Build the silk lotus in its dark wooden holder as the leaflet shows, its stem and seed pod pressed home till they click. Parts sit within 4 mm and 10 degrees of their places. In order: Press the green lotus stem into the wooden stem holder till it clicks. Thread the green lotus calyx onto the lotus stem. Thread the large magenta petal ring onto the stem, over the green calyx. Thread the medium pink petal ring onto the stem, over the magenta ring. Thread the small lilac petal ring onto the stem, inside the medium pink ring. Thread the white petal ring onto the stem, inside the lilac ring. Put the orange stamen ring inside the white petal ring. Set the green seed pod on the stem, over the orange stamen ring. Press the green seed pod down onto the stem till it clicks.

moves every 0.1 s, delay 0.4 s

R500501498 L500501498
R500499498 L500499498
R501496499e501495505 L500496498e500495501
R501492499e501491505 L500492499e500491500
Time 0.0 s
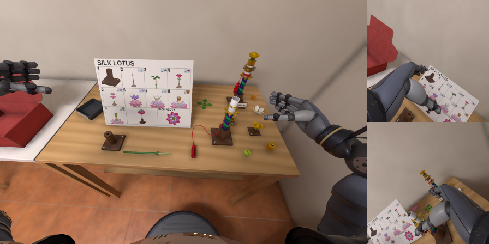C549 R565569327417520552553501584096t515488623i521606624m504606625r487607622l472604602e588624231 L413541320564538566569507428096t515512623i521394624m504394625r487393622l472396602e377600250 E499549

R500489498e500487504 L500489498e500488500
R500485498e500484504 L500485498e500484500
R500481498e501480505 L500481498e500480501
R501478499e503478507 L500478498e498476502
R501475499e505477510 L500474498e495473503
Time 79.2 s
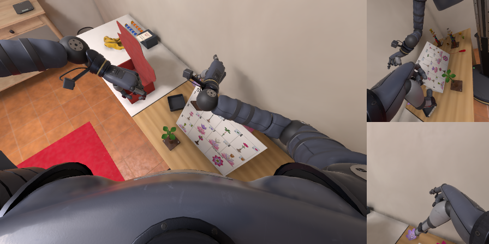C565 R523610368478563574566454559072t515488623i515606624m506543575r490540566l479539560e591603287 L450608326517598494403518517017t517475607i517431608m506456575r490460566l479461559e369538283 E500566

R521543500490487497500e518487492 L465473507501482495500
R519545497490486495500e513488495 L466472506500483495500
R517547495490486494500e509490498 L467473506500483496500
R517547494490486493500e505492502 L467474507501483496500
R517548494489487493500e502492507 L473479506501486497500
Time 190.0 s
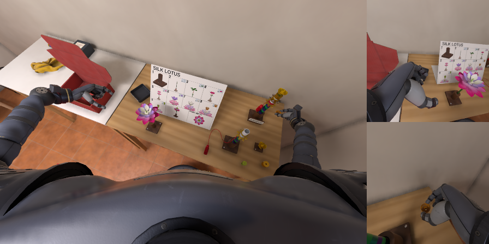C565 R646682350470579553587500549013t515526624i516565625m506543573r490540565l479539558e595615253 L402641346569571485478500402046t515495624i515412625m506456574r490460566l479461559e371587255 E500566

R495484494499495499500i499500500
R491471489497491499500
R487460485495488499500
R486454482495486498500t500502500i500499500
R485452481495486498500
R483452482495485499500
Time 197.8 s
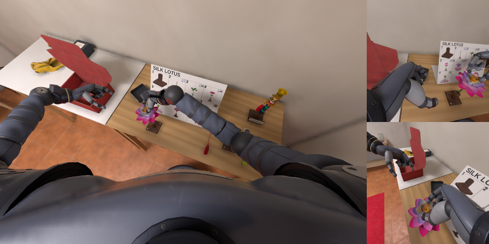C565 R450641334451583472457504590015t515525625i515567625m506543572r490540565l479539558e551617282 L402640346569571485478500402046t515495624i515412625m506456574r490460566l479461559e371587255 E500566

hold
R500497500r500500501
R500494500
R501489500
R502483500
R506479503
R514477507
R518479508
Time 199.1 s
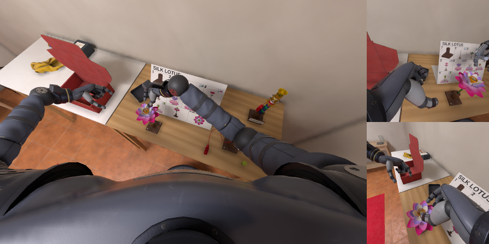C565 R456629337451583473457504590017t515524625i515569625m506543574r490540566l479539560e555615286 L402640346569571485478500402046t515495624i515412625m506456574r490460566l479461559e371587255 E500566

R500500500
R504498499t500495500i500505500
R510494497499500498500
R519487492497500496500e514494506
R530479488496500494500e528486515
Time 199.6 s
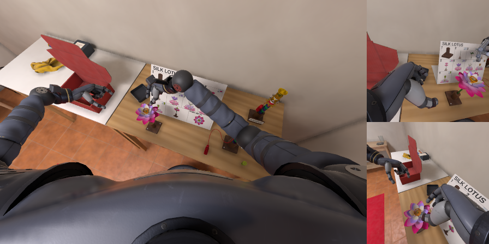C565 R458627338451583472457504590017t515524625i515569625m506543574r490540566l479539560e556614287 L402640346569571485478500402046t515495624i515412625m506456574r490460566l479461559e371587255 E500566

R538475485495499492500e532483516
R541473484495499492500e528485512
R542472483495499492500
R543473482495498493500
R543475482495498495500
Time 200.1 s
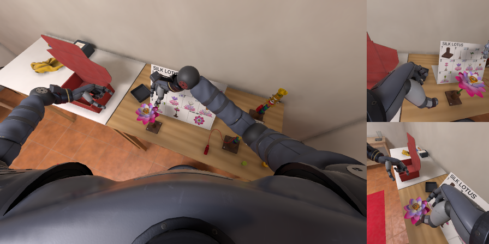C565 R467622335456584470457510590024t515519625i515574625m506543574r490540566l479539560e564611290 L402641346569571485478500402046t515495624i515412625m506456574r490460566l479461559e371587255 E500566

R544479481495498497500
R546482480496497499500
R548485480497496502500
R549488479498495505500
R549491478499494508500
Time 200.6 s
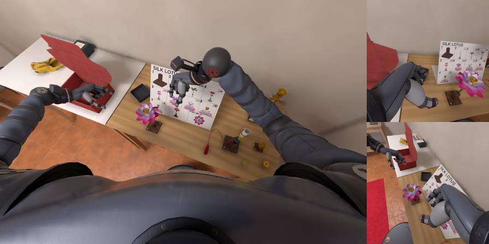C565 R490607325467586462458523588025t515519625i515574625m506543574r490540566l479539560e579604294 L402641346569571485478500402046t515495624i515412625m506456574r490460566l479461559e371587255 E500566

R549493477499494510500
R550495477499494512500e544489439
R550497477499494512500e537487435
R549498478500494512500e527486436
R547501479500494511500e516490439
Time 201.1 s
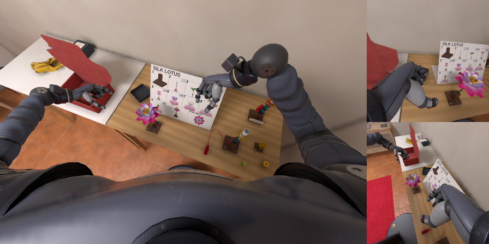C565 R516599313465583456450523583025t515519625i515574625m506543574r490540566l479539560e602600279 L402641346569571485478500402046t515495624i515412625m506456574r490460566l479461559e371587255 E500566

R545505479500495510500e504498444
R542511479501496508500e493506450
R539518480502497507500
R537524481503498505500
R535530481504499503500
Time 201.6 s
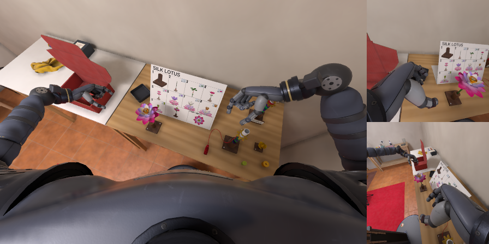C565 R543598301453574452437510577025t515519625i515574625m506543574r490540566l479539560e620594245 L401640346569571485478500402046t515495624i515412625m506456574r490460566l479461559e371587255 E500566

R532536482504500502500
R529542482505501500500
R526545483505502499500
R524545485505501499500
R522546488504501498500
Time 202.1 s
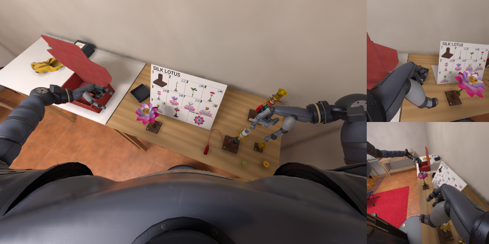C565 R564608290446571454434498575025t515519625i515574625m506543574r490540566l479539560e613598220 L402641346569571485478500402046t515495624i515412625m506456574r490460566l479461559e371587255 E500566

R520547492503500498500
R518548496502499497500
R515549499501499496500
R512550502501499496500
R510551505500498495500
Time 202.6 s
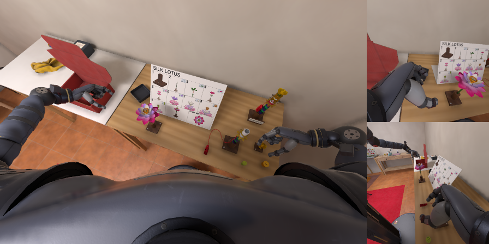C565 R579632282445575463436491576025t515519625i515574625m506543574r490540566l479539560e603601207 L402641346569571485478500402046t515495624i515412625m506456574r490460566l479461559e371587255 E500566

R509551506499497495500
R508549507499497495500
R506541507499498495500
R504528504
R503515502500499498500
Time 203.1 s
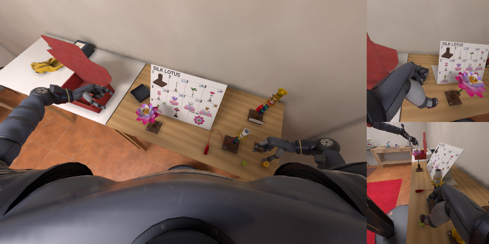C565 R587660282451579463434494575025t515519625i515574625m506543574r490540566l479539560e601606213 L402641346569571485478500402046t515495624i515412625m506456574r490460566l479461559e371587255 E500566

hold
R500500500500500499500
hold
hold
R497503497
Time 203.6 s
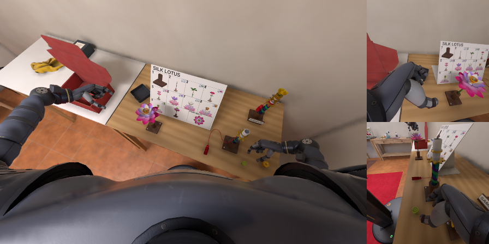C565 R590679284457581459431499572025t515519625i515574625m506543574r490540566l479539560e600611223 L402641346569571485478500402046t515495624i515412625m506456574r490460566l479461559e371587255 E500566

R494506494
R489512489
R485517485
R484519486
R488519489
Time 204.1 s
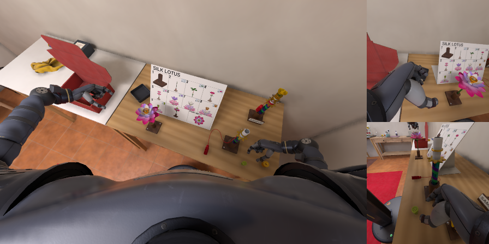C565 R589680284458581459431500572025t515519625i515574625m506543574r490540566l479539560e600611223 L402641346569571485478500402046t515495624i515412625m506456574r490460566l479461559e371587255 E500566

R494515494
R499510499
R500505500
R500502500
hold
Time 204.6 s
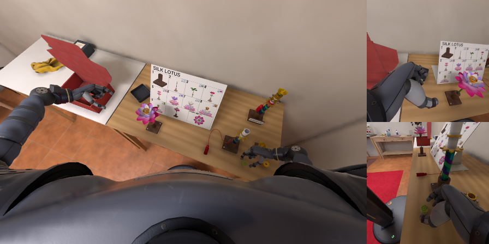C565 R583689277458581459431500572025t515519625i515574625m506543574r490540566l479539560e595613220 L402641346569571485478500402046t515495624i515412625m506456574r490460566l479461559e371587255 E500566

hold
Rt500506500i500496500
Rt500507500i500495500
Rt500507500i500495500
Rt500505500i500495500
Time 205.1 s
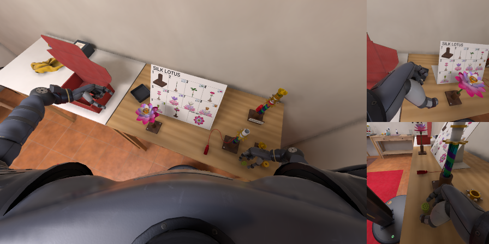C565 R582692277458581459431500572025t515519625i515574625m506543574r490540566l479539560e594614221 L402641346569571485478500402046t515495624i515412625m506456574r490460566l479461559e371587255 E500566

Rt500505500i500495500
Rt500505500i500495500
Rt500505500i500494500
Rt500502499i500497499
Rt500504498i500495498m500500498r500500497l500500498
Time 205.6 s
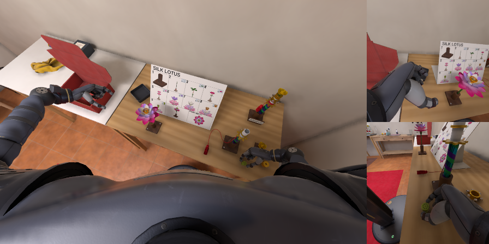C565 R582692277458581459431500572014t515527625i515569626m506543574r490540566l479539560e594614221 L402641346569571485478500402046t515495624i515412625m506456574r490460566l479461559e371587255 E500566

R500498500t500507498i501493498m500500497
R500496500m500500497r500500497l501500497
R500492500i501494499m500500497r500500497
R500488499
R500483499m500500498r500501498l500501499
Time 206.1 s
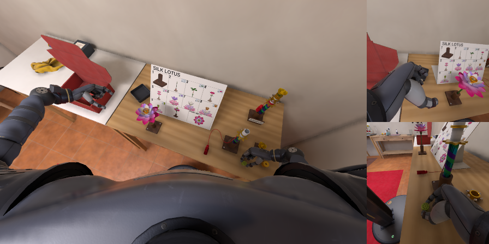C565 R582692277458581459431500572010t515530624i515565625m506543573r490540565l478539558e594614221 L402641346569571485478500402046t515495624i515412625m506456574r490460566l479461559e371587255 E500566

R500479500
R500482500
R500488500
hold
hold
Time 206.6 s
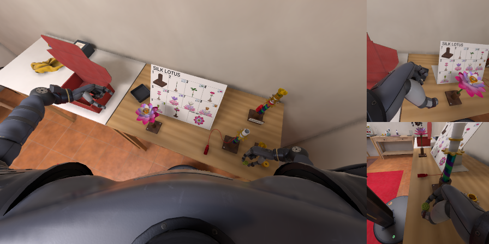C565 R582685276458581459431500572009t515530624i515565626m507544569r490541561l479540556e595612217 L402641346569571485478500402046t515495624i515412625m506456574r490460566l479461559e371587255 E500566

R500500500
hold
R500498500
R499492500
R497483499499500500500
R495470498499499500500
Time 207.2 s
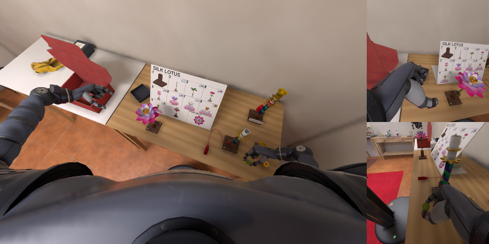C565 R582681276458581459431500572009t515530624i515565626m507544569r490541561l479540555e596610215 L402641346569571485478500402046t515495624i515412625m506456574r490460566l479461559e371587255 E500566

R494457497499497500500
R493450496498497500500
R492448497498497501500
R491447497499497501500
R491447498499497501500e508490493
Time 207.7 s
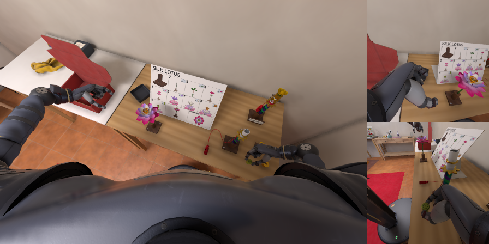C565 R581670276458581458430501571009t515530624i515565626m507544569r490541561l479540555e597608211 L402641346569571485478500402046t515495624i515412625m506456574r490460566l479461559e371587255 E500566

R489451500498498501500
R485456503497498501500
R480462506
R476467510498499501500
R471473514497500501500
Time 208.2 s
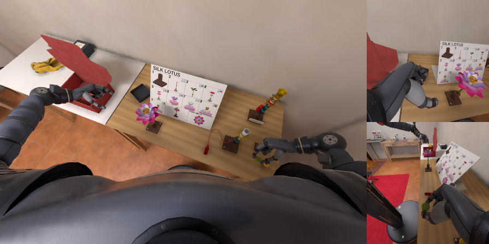C565 R576641274461580454426502567009t515530624i515565626m507544569r490541561l479540555e603600205 L402640346569571485478500402046t515495624i515412625m506456574r490460566l479461559e371587255 E500566

R467480518497501500500
R462486522497501500500
R458490525497502500500
R455493527497502500500e496517543
R454495528497502501500
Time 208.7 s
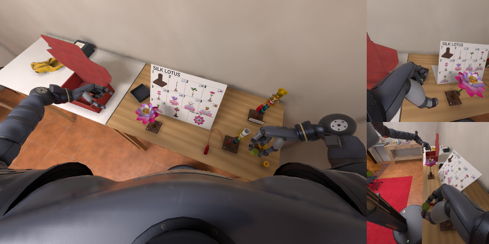C565 R562622280461577450425505566009t515530624i515565626m507544569r490541561l479540555e608599211 L402640346569571485478500402046t515495624i515412625m506456574r490460566l479461559e371587255 E500566

R453495528497503501500
R453495528497503500500
R453495528498503500500e472520547
R453496529498503500500e466518545
R453495528497503500500e465513544
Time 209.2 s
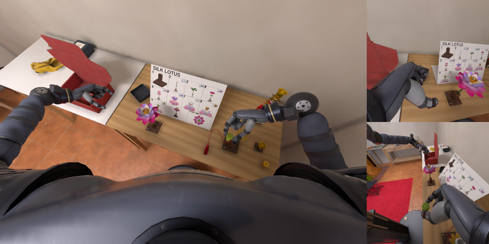C565 R538618293460574446426509567009t515530624i515565626m507544569r490541561l479540555e608606234 L402641346569571485478500402046t515495624i515412625m506456574r490460566l479461559e371587255 E500566

R454495528497503500500e464509542
R454497527498503500500e463507538
R454498526499503500500e463504533
R455502526500504500500e464502526
R456507525502506499500e466502519
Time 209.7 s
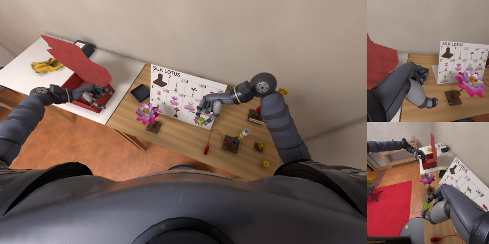C565 R512614309458571443429514569009t515530624i515565626m507544569r490541561l479540555e593615260 L402641346569571485478500402046t515495624i515412625m506456574r490460566l479461559e371587255 E500566

R457512522504508499500t502506499m500500499l500500499
R458516521506509499500e477501509
R459521520508510499500e489496511
R460525520509511499500e496493514
R462527519509512499500e490497510
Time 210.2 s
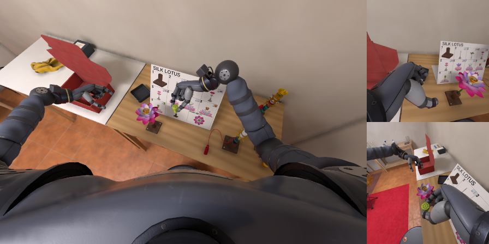C565 R487616323454571446435515575009t515530624i515565626m507544569r490541561l479540555e573617277 L402641346569571485478500402046t515495624i515412625m506456574r490460566l479461559e371587255 E500566

R465525517509511499500e479503500
R473519512507508499500e478505495
R482513507505506500500e485505495
R492507503t499506499e493503496
R500502501501501500500
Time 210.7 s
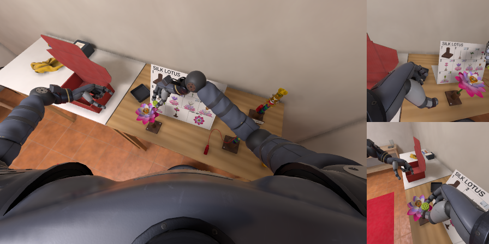C565 R464628335448578466451505587009t516530625i515565626m507544568r490541561l478540555e565615284 L402640346569571485478500402046t515495624i515412625m506456574r490460566l479461559e371587255 E500566

R502500500
hold
hold
hold
hold
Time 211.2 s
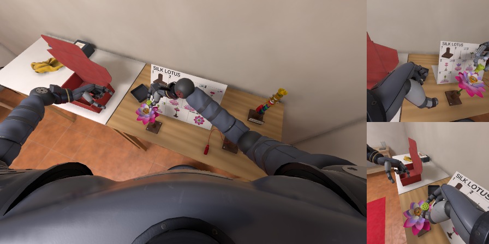C565 R458633338446580474457500590009t515530625i515565626m507544568r490541561l478540555e558616283 L402641346569571485478500402046t515495624i515412625m506456574r490460566l479461559e371587255 E500566

R500500500
hold
hold
hold
R492500496
R485501492500500499500
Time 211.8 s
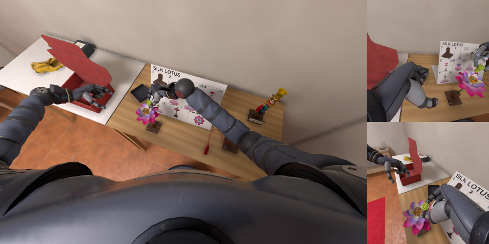C565 R458633338446580474457500590009t515530625i515565626m507544568r490541561l478540555e558616283 L402641346569571485478500402046t515495624i515412625m506456574r490460566l479461559e371587255 E500566

R484505490
R487507492
R492507495
R498507498
R501504500
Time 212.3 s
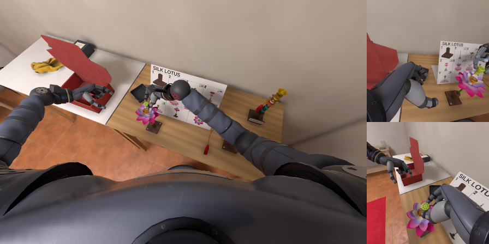C565 R453633336447581474457500590009t515530625i515565626m507544568r490541561l478540555e555617283 L402641346569571485478500402046t515495624i515412625m506456574r490460566l479461559e371587255 E500566

hold
hold
hold
R500500500
R500501501500500499500t502506499
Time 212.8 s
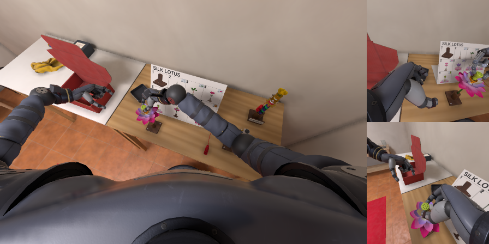C565 R451637334447581474457501590009t515530625i515565626m507544568r490541561l478540555e552618281 L402641346569571485478500402046t515495624i515412625m506456574r490460566l479461559e371587255 E500566

R501502501499500499500
R501503500
R500505500
R500506500
R500504499t500506498
R500503499
hold
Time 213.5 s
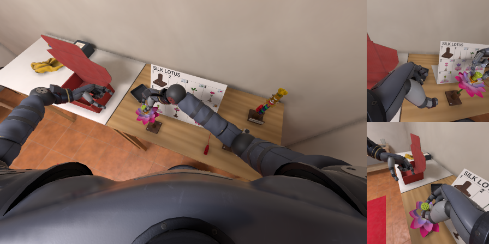C565 R451638334448581473457502590009t516530625i515565626m507544568r490541561l478540555e552618281 L402641346569571485478500402046t515495624i515412625m506456574r490460566l479461559e371587255 E500566

hold
hold
Rt500503499i500497499
Rt500500501i500499500
Rt500499500i500502500
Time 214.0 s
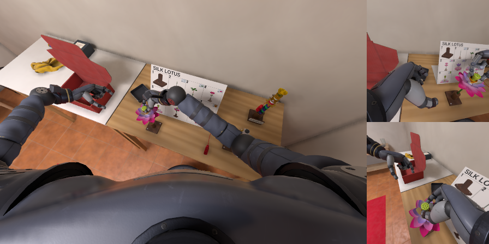C565 R451640334448581473457502590009t516530625i515565626m507544568r490541561l478540555e552618280 L402641346569571485478500402046t515495624i515412625m506456574r490460566l479461559e371587255 E500566

Rt500498500i500503500
Rt500496499i500504500
Rt500495500i500504500m500500502r500500501l500500501
Rt500496500i500502500m500499503r500499503l500499502
Rm500499503r500499504l501498503
Rm500500502r500499503l501499503
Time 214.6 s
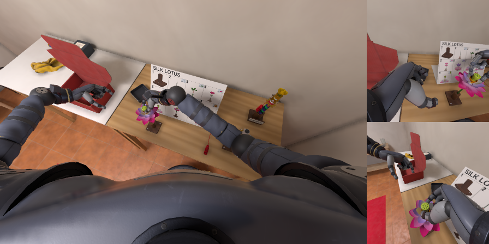C565 R451640334448581473457502590013t516528625i515567626m507544568r490541561l478540555e552618280 L402641346569571485478500402046t515495624i515412625m506456574r490460566l479461559e371587255 E500566

Rm500500502r500500502
Rm500500502r500500502
Rm500500502l500500501
R500497500m500501502
R500492500
R500489500
R500490500
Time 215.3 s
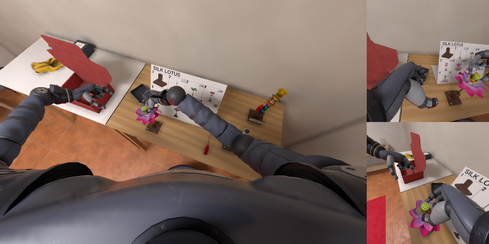C565 R451640334448581473457502590018t516523625i515570626m507543572r491540565l479539559e552618280 L402641346569571485478500402046t515495624i515412625m506456574r490460566l479461559e371587255 E500566

R500494500
R500497500
hold
hold
hold
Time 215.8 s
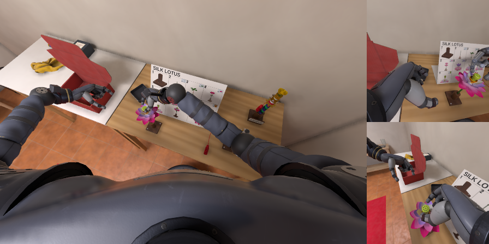C565 R451636334448581473457502590019t516523625i515570626m507543574r491540566l479539559e552617281 L402641346569571485478500402046t515495624i515412625m506456574r490460566l479461559e371587255 E500566

Rt500506500i500494500
hold
Rt499506500i500494500
Rt499505500i500494500
Rt499506500i500494500
Rt500506500i501493500
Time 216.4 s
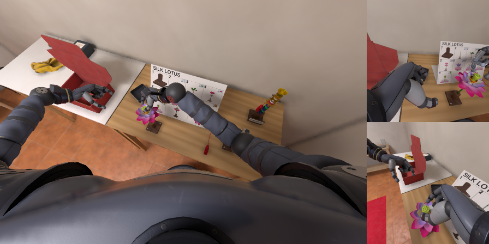C565 R451635334448581473457502590014t516526625i515567626m507543574r491540566l479539559e552617282 L402641346569571485478500402046t515495624i515412625m506456574r490460566l479461559e371587255 E500566

Rt501506498i501493498
Rt502519493i503480492m500500498r500500498l500501498
R500501500t500501500i500501500m499500500r499500500l500500501
R500504500i499505502l500500501
R500506500m500500501r500500501
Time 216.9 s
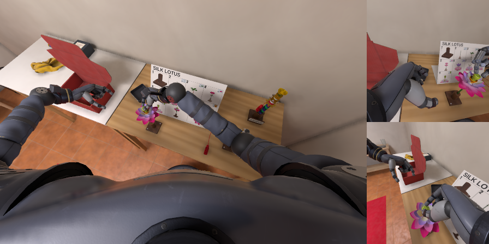C565 R451635334448581473457502590000t515535625i516558626m507543574r491540566l479539559e552617282 L402641346569571485478500402046t515495624i515412625m506456574r490460566l479461559e371587255 E500566

R501507499
R501509499
R501511500t498498501
R501513499i500503501
R500514499t497497501i499503501
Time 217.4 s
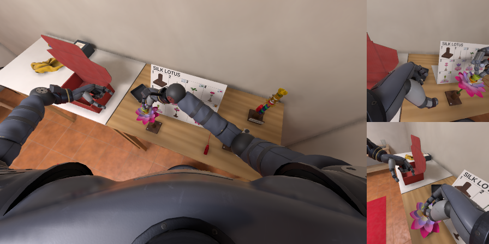C565 R450636334447581474457501590000t516539624i516555625m506544574r490540566l479539560e552617282 L402641346569571485478500402046t515495624i515412625m506456574r490460566l479461559e371587255 E500566

R500511499i499503501
R500506499
R500502500t496496501i499504501
R500498500t496495501
R500497499i499504501
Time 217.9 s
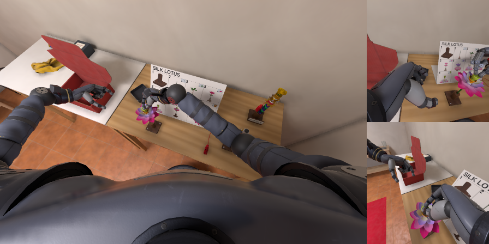C565 R450636335446580474457500590000t517539624i517555625m506544574r490540566l479539560e551618282 L401640346569571485478500402046t515495624i515412625m506456574r490460566l479461559e370588255 E500566

Rt497496500i500499500
Rt501501499
hold
Rt502502500
Rt501493500i499508499
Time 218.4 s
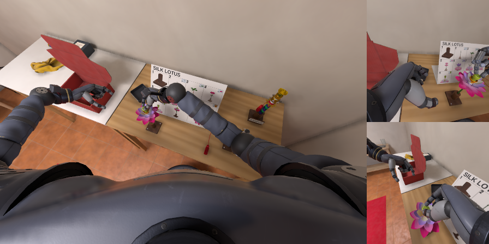C565 R451635334448581473457502590001t513535625i516559626m506544574r490540566l479539560e552617281 L402641346569571485478500402046t515495624i515412625m506456574r490460566l479461559e371587255 E500566

Rt501486500i499514499
hold
hold
hold
hold
hold
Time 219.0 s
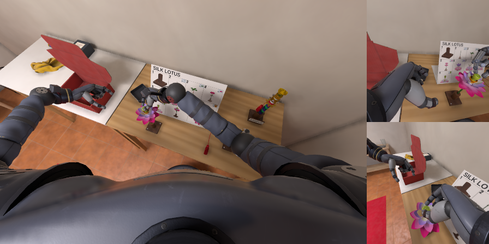C565 R451635334448581473457502590009t515530624i515564625m506544574r490540566l479539560e552617281 L402641346569571485478500402046t515495624i515412625m506456574r490460566l479461559e371587255 E500566

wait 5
R500501500
R500504500
R501508500
R501511500
R500511500
R500507500
